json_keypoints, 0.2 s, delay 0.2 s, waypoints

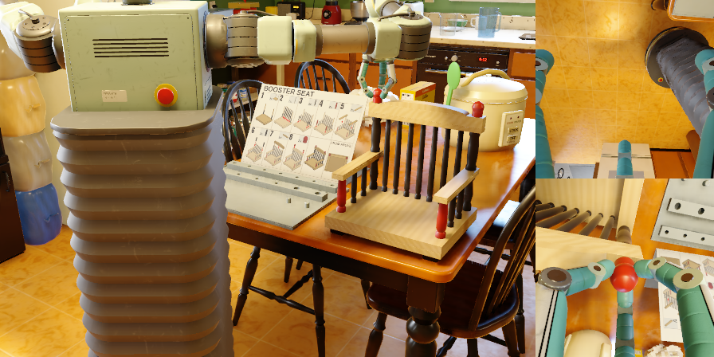R 379 -566 342, 0 0 -100, 81 59 0, 23, tips 0 -20 146, 16 10 146, -17 10 146. L 511 253 464, 0 0 -100, 0 -100 0, 142, tips 0 82 147, 71 -41 147, -71 -41 147. Base. Camera -1219 -295 712, 93 2 -36, 2 -100 -2
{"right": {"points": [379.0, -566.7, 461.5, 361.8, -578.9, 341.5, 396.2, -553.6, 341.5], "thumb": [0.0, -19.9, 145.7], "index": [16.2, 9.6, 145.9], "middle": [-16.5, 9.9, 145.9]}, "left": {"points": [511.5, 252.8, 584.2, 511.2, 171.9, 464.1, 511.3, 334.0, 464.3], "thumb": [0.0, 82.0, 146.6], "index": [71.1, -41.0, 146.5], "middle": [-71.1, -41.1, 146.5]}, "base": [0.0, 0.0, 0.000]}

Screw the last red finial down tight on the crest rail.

{"right": {"points": [379.7, -567.6, 465.1, 365.6, -566.7, 345.1, 394.0, -567.5, 345.1], "thumb": [0.0, -14.9, 143.7], "index": [9.2, 6.6, 142.9], "middle": [-9.5, 5.9, 142.8]}, "left": {"points": [511.3, 253.9, 584.3, 511.1, 172.9, 464.4, 511.2, 335.0, 464.3]}, "base": [-0.1, -0.3, 0.000]}
